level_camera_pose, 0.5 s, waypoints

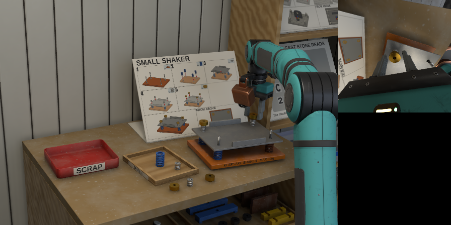R 317 653 1687, 1 100 0, 78 0 -63, 41. Camera 762, 1 36 93, 100 -3 0
R579663672501600500578500437041

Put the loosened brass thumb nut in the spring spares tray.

R579663672500600500466500406041
